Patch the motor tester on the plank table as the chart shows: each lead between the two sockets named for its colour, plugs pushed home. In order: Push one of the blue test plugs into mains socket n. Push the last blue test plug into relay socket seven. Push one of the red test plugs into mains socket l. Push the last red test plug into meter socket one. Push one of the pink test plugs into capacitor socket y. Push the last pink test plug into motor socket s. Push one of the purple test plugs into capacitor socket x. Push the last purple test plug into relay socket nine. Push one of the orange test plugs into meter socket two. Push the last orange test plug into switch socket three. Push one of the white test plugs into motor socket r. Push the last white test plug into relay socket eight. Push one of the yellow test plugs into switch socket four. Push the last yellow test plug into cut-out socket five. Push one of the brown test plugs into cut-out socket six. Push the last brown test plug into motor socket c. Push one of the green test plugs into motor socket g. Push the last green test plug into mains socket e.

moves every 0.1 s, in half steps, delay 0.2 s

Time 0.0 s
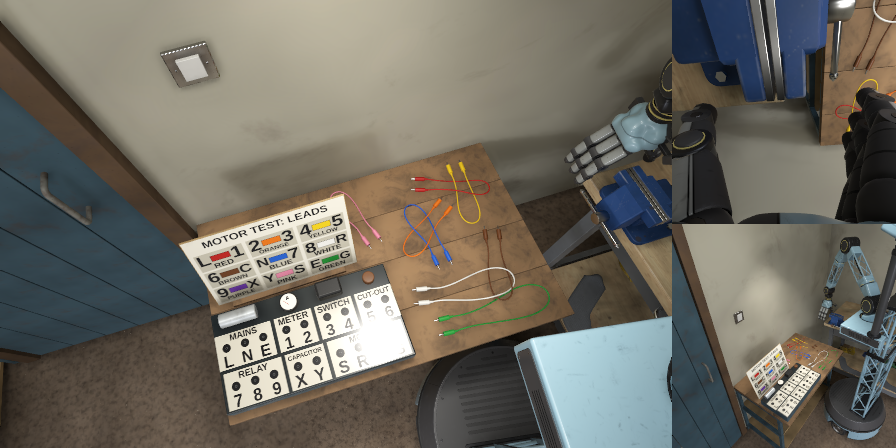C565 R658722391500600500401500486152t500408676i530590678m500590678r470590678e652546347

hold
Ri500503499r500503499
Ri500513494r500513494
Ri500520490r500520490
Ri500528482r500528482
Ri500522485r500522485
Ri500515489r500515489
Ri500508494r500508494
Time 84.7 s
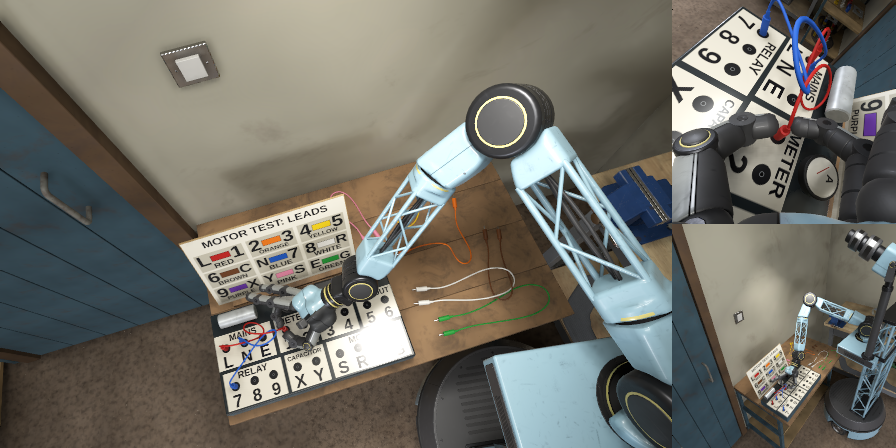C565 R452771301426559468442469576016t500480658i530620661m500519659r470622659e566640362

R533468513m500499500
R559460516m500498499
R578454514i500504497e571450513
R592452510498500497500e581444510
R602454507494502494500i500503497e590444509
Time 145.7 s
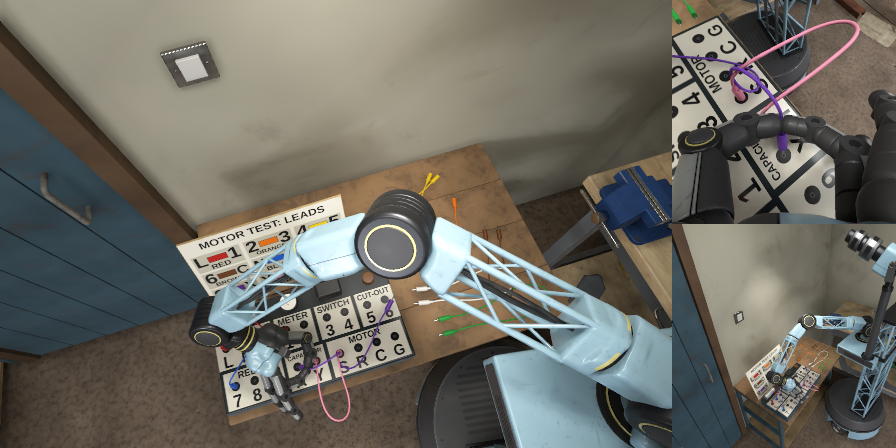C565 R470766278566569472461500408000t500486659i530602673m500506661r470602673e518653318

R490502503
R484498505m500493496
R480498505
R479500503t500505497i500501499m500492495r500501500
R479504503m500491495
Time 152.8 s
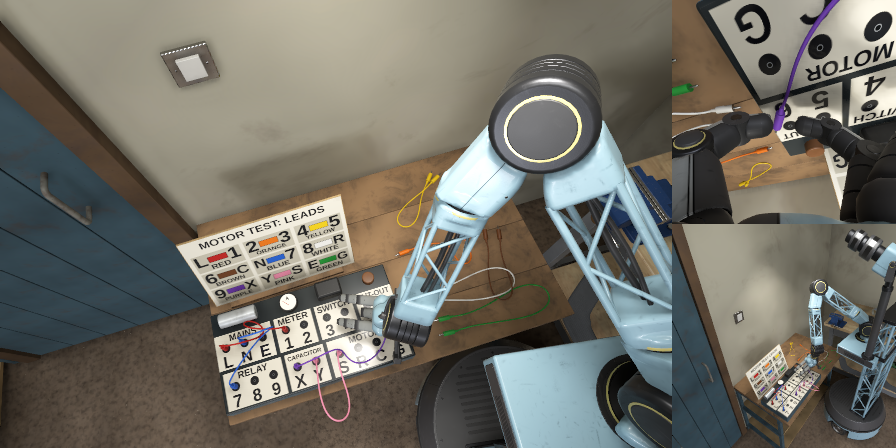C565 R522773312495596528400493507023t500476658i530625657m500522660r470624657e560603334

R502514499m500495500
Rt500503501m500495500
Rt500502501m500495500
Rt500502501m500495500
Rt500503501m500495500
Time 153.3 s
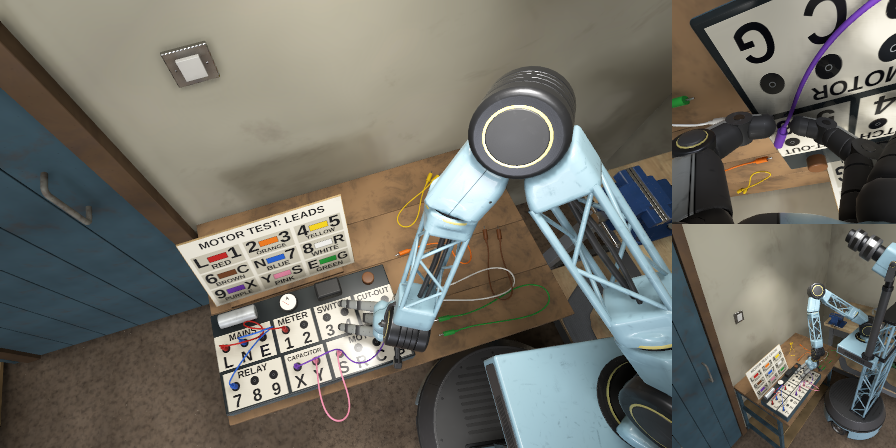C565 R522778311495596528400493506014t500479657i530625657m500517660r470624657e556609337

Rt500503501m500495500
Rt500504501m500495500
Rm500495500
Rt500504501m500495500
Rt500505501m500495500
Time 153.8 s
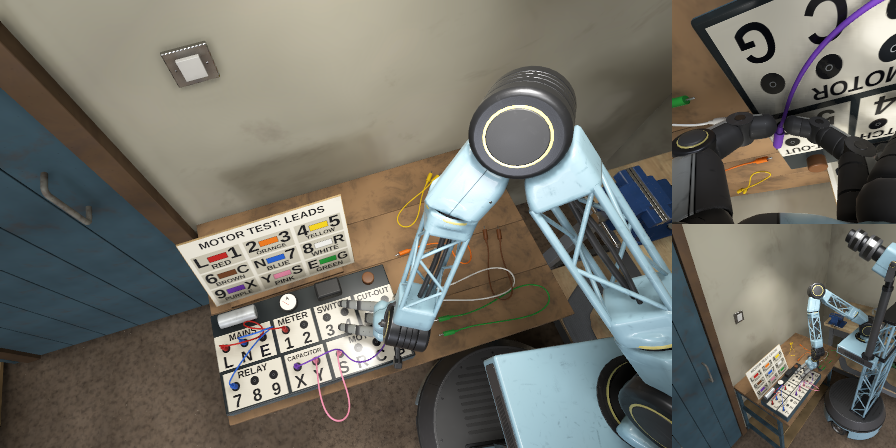C565 R523778311495596528400493506006t500480657i530625657m500509660r470624657e556609337

Rm500495500
R493500500t500505501
R493492500t500505500
R496474500t500504498i500499501m500495496r500500501
R501454502t500508495i500496504m500487491r500494505
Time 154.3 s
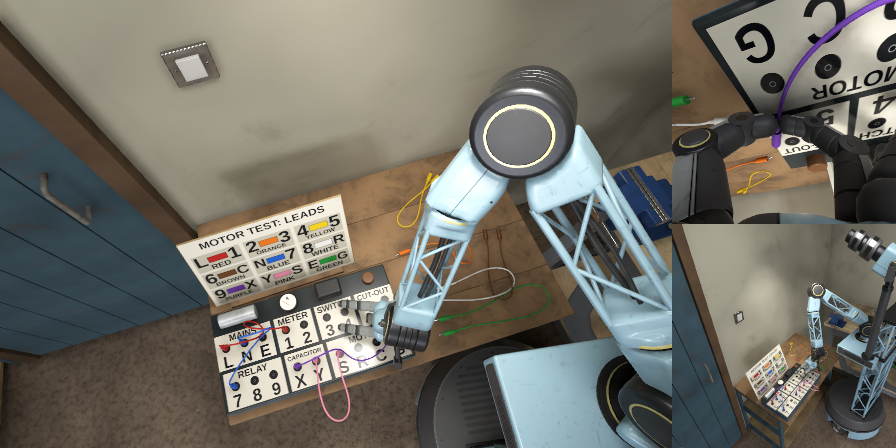C565 R522777311495596528400493506000t500482659i530625657m500505662r470624657e556609336

R503436501t500508495i500493506m500486491r500493506
R500434500t500507497i500493506m500489493r500490508
R500450500t500507496i500492506m500488492r500493505
R500470500t500506497i500492506m500489493r500495503
R500488500i500492506r500498501
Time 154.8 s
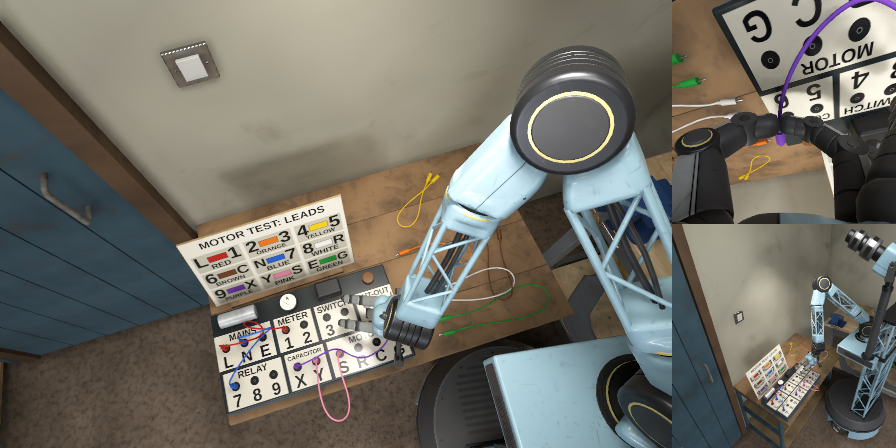C565 R522764311494596528400492506000t500484658i530618662m500504661r470613667e563596330

R500496500i500492505r500501499
Ri500492505
Ri500492505r500504497
R500498500i500492505m500490494
R496484498501496497500t500505497i500492504m500491494
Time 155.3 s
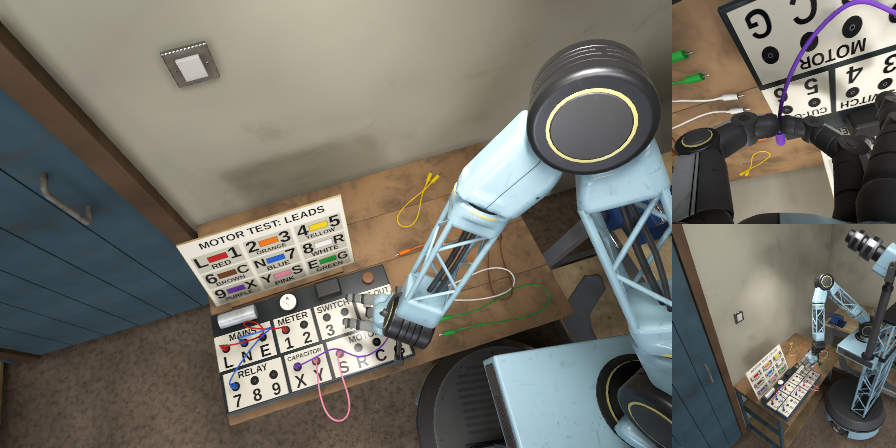C565 R522761311495596528400493506000t500484658i530606670m500504661r470603673e566592328

R491466496501490495500t500505498i500495502m500492495
R481436492503484489500t500504498i500497501e529456466
R473412490502478485500i500496501e541448464
R466404486502470480500e542462480
R461408481502466476500t500505497m500490494e528478492
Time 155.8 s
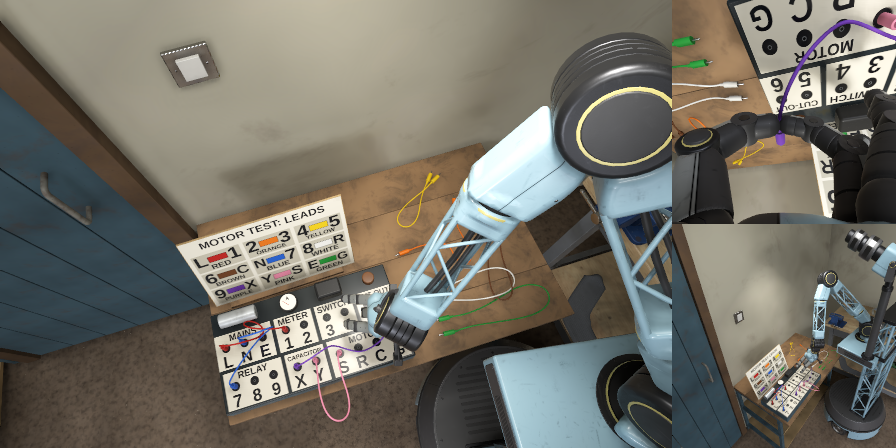C565 R519751310498596529400499497000t500484658i530598675m500504661r470602674e569586323

R454422478501460471500t500506497e506496499
R446436476499454468500m500489493
R438454474498450462500t500507496
R431470471495444456500
R424484466493438453500
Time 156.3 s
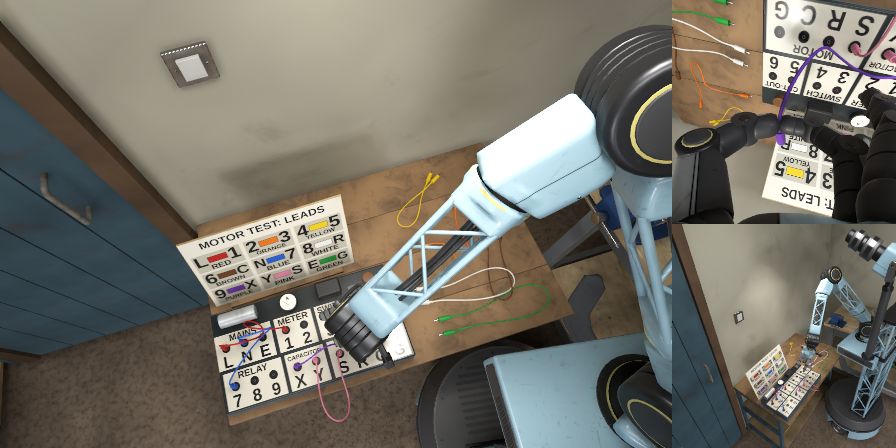C565 R507729305511595531411523461000t500484658i530594676m500504661r470602674e574581320

R421494466489434451500e398588512
R420502464486434450500e394598505
R421506466484438449500e395598493
R424506466482440450500e399598479
R424506466477440451500e404598469
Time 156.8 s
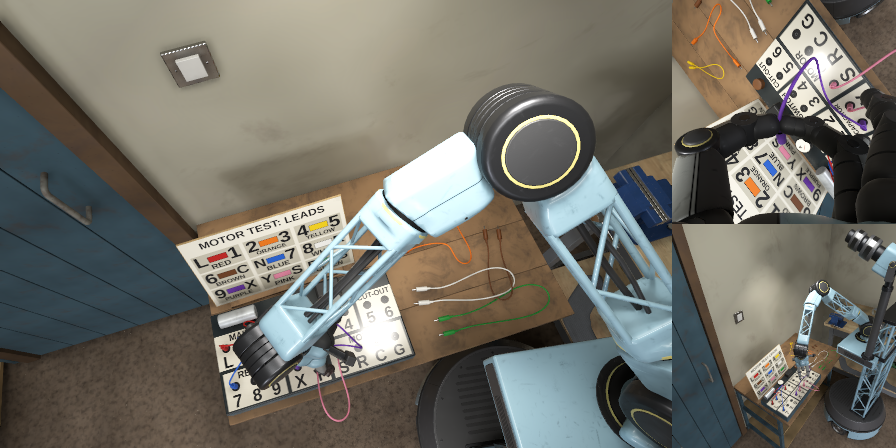C565 R487726296533588533464544418000t500484658i530594676m500504661r470602674e551601324

R425518468476444452500e407604462
R429536470475448454500e409610454
R434562472476452456500e415618448
R442586474476458461500e422626444
R451598476480466467500e434614437
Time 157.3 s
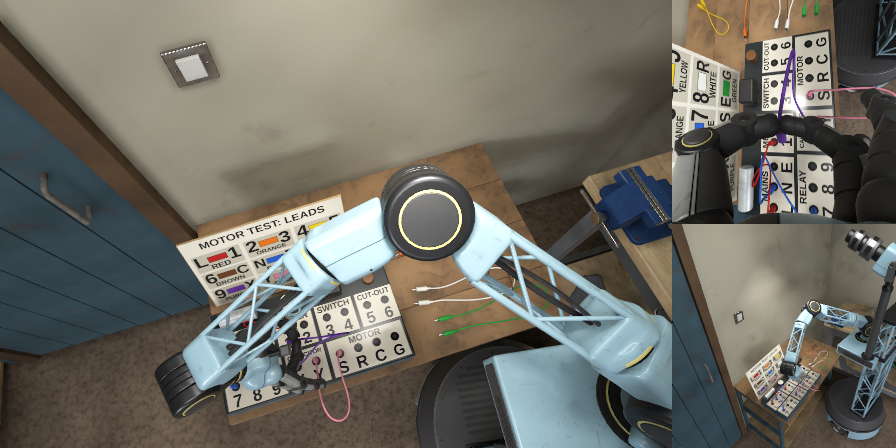C565 R467731288553577535528523407000t500484658i530594676m500504661r470602674e526628316

R462596479486476476500e447574420
R472584480492484486500e461542419
R479566480e471526431
R485550486e483516452
R490534492e492504467
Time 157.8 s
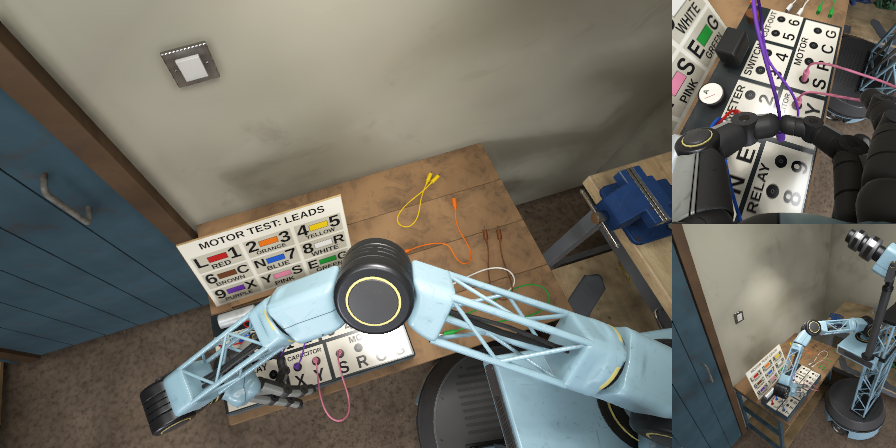C565 R456754282562569537552499414000t500484658i530594676m500504661r470602674e509653298

R495520496t500506497m500490494e494504483
Rt500505497m500491494r500506496e500496493
R500502500t500503498m500494496
R502500499498500501500i500504499r500508495
Ri500506498r500509494
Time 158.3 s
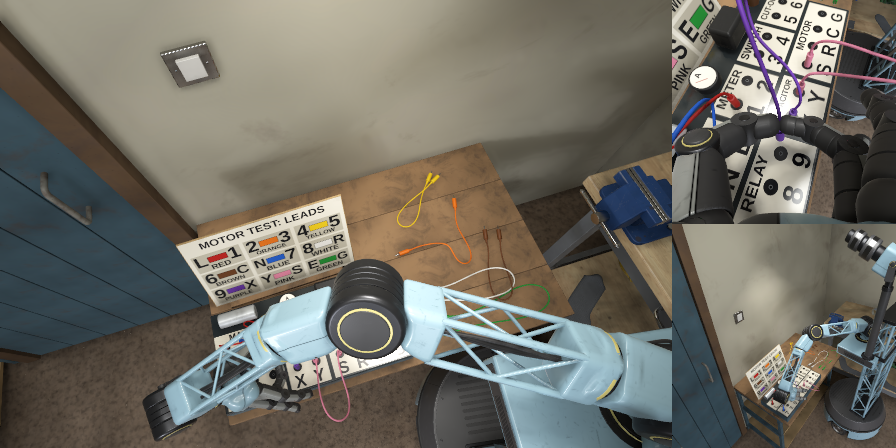C565 R454760281562569538552500415000t500484658i530594676m500504661r470602674e506656289

Ri500506498
Ri500504498r500506496
Rr500506496
hold
Ri500501499
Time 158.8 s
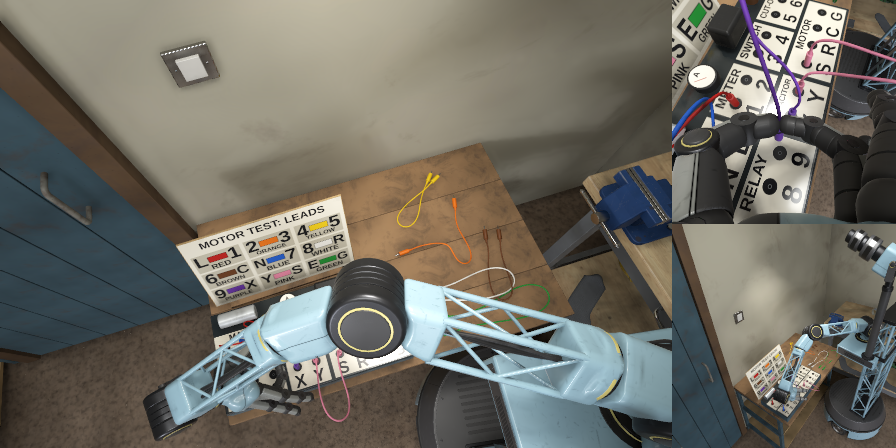C565 R454760280561570537552500415000t500483658i530601674m500504661r470608671e506655290

hold
R499502498
R496504498
R492508495i500501500
R489512493
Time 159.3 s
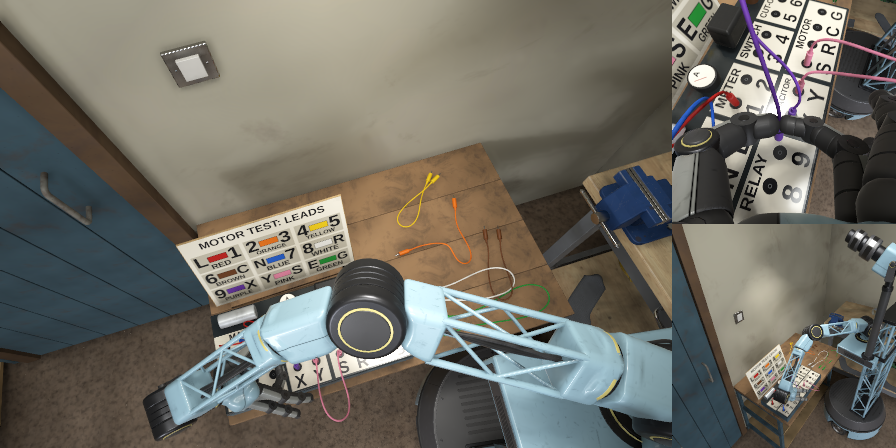C565 R453761280561570537552500415000t500483658i530602673m500504661r470612668e506656289

R488516491
R488518491
R493518492
R498518497
R498512497
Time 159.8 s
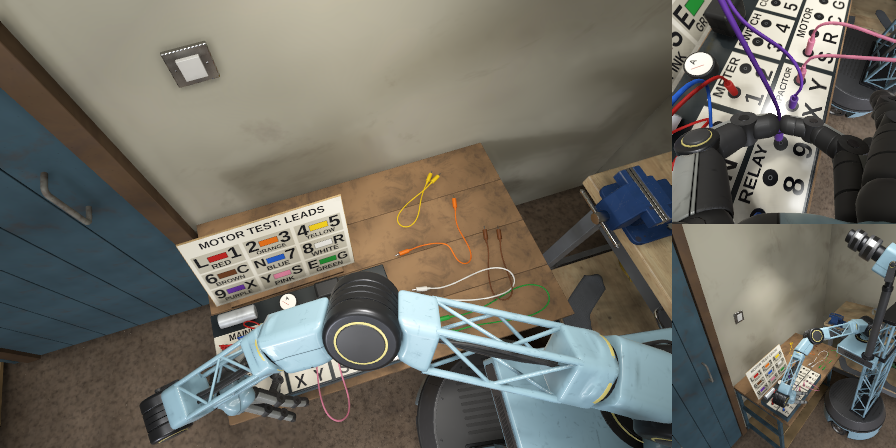C565 R450765278562569537552500415000t500483658i530603672m500504661r470612668e504661286

R494514494t500504498i500498501m500493496r500499500
R490514492t500505498i500496502m500492496r500498501
R490516487i500495502m500491496r500498502
R493520488t500506498i500495502m500490495r500493504
R497524495t500507498i500496502m500489495r500494504
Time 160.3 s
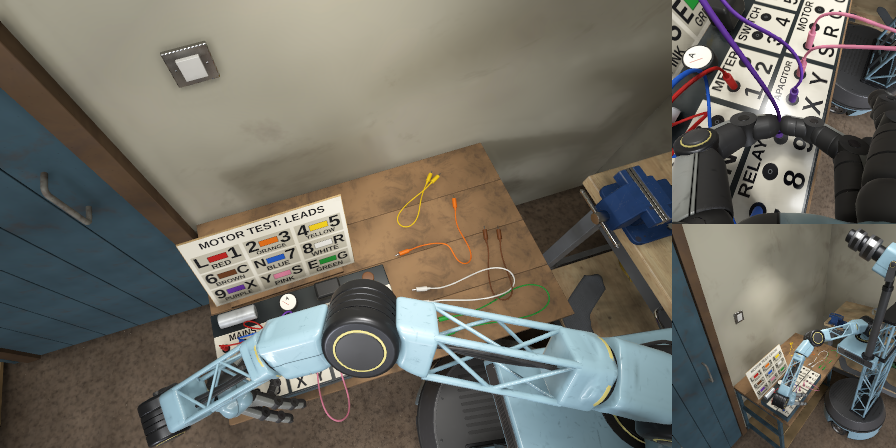C565 R448766277561570537552500415000t500483657i530601674m500504660r470610668e503663284

R501524502i500497501r500498501
Ri500498501
R507522503
hold
hold
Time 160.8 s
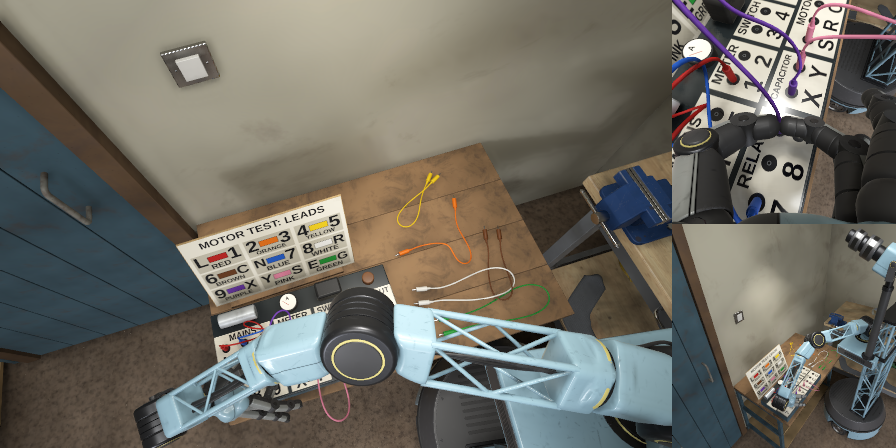C565 R447766275561570538552501415000t500484656i530595676m500505659r470602674e503665281

hold
hold
R507514503
R508504505
R511490507
R516480511i500499500
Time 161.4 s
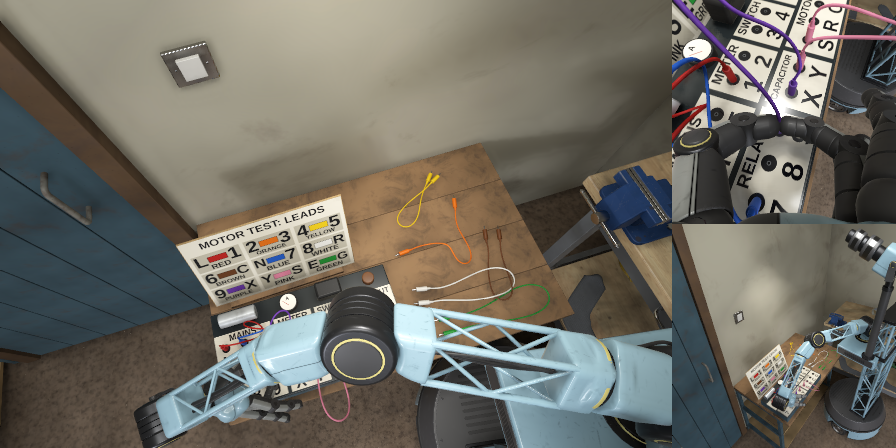C565 R447766275561570538552501415000t500484657i530595676m500504659r470603674e503665281

R525476518m500489494
R529476522t500505497m500492495
R525484518500500500500t500503498i500502500m500494496r500506496
R514492512i500504498r500507495e508486521
Ri500505498r500508495e504498511
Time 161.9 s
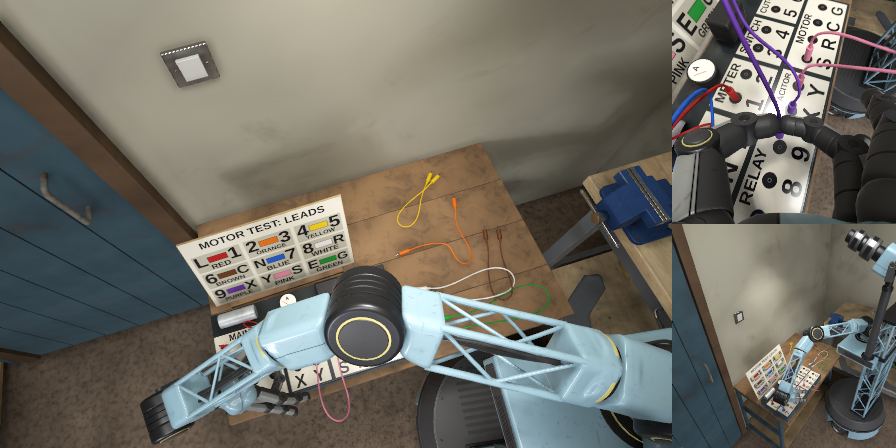C565 R453761280561570538552500415000t500484658i530594676m500504661r470603674e505657287

R501498502i500505498r500508495
Ri500504498
Ri500503499m500494497
Rr500502498
Ri500501499
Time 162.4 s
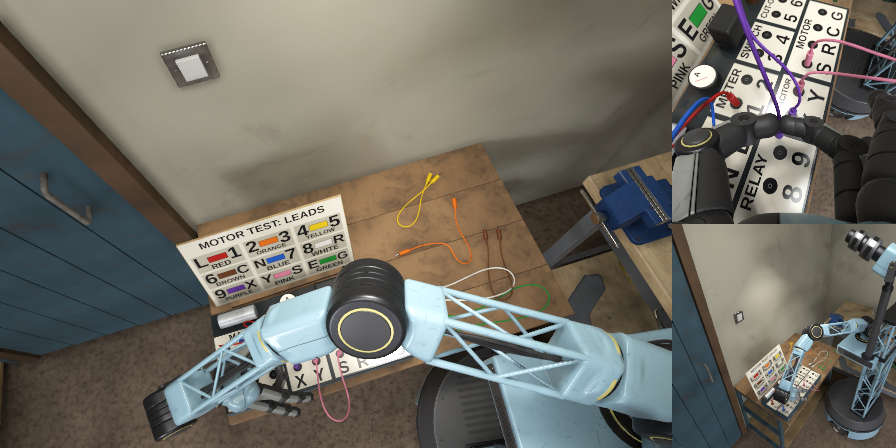C565 R454760280561570538552500415000t500483658i530601673m500504661r470610669e506655289

hold
hold
hold
Ri500501500r500506496
hold
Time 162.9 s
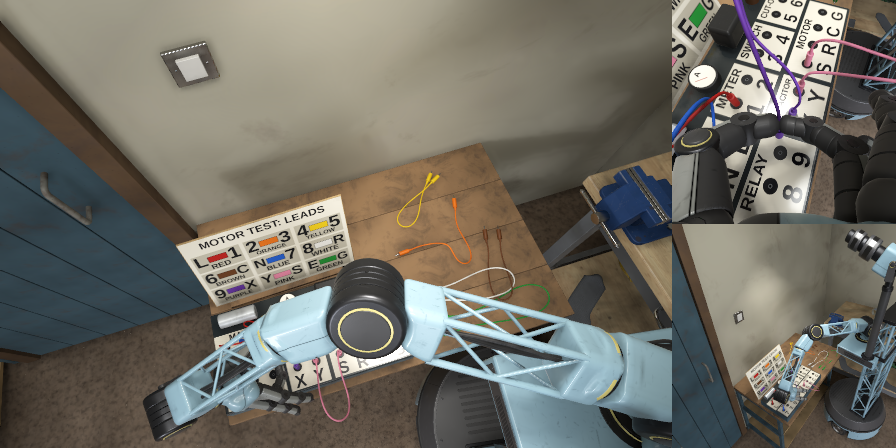C565 R454760280561570538552500415000t500483658i530602673m500504661r470606671e506655289

hold
R499502498
R494506494
R487510489
R485512486
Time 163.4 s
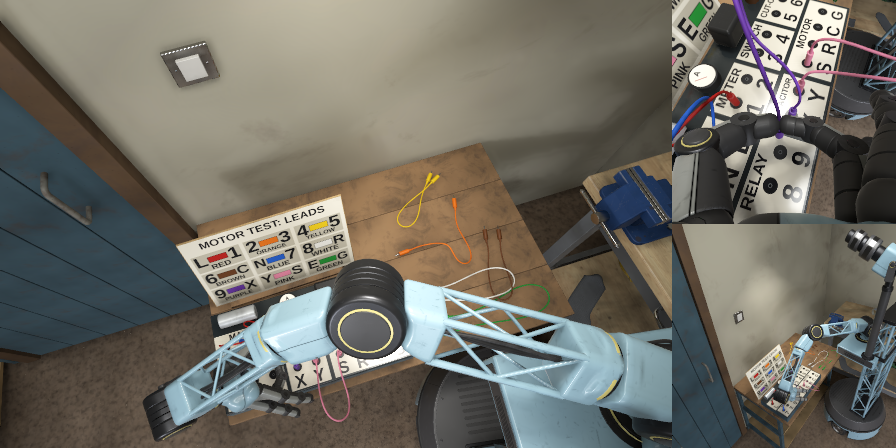C565 R453761280561570538552500415000t500483658i530603672m500504661r470610669e506655289

R485514486
R488516488
R495518496
R499516498
R495512496
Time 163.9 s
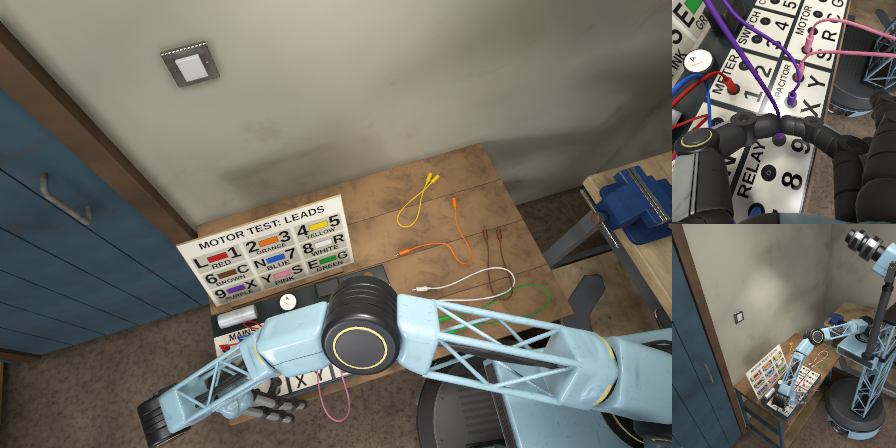C565 R450765277561569537552500415000t500483658i530603673m500504661r470611669e504661284

R493512492t500504498m500494496
R494516494i500498501m500493496r500501499
R499514498t500505498i500496502m500492495r500499500
Rt500506498i500495502m500491495r500499501
R503508501t500506497i500495502m500490494
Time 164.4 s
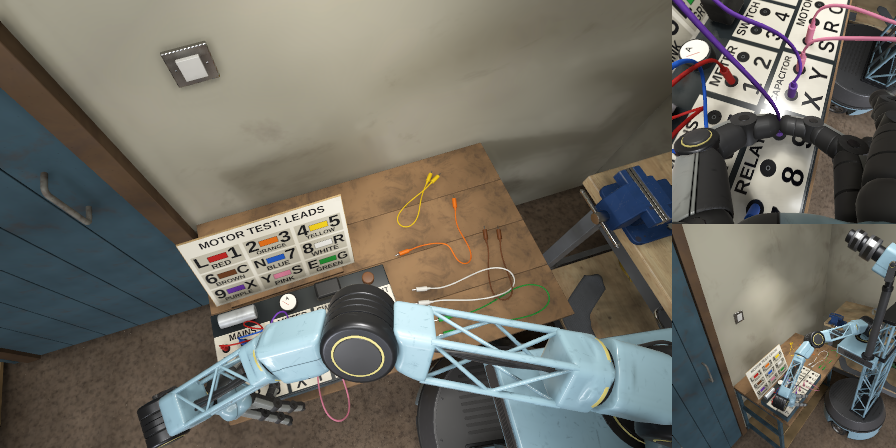C565 R448768276561570538552500415000t500483658i530602673m500504661r470610669e503665282

Rt500507497i500496502m500489494r500502499
Ri500497501
Ri500498501
hold
R503508501
R503512501
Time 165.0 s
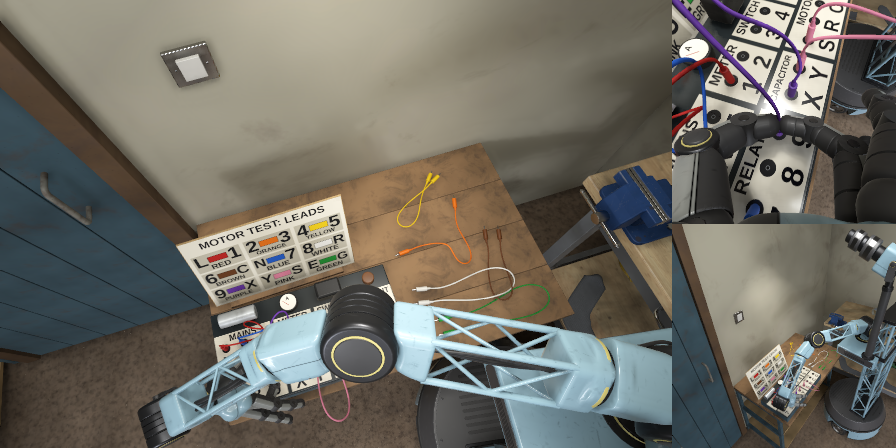C565 R448768276561570538552500415000t500483658i530595676m500504660r470608670e503665282

R504518502
R504524502
R505528504m500489494
R508530505
R509528507
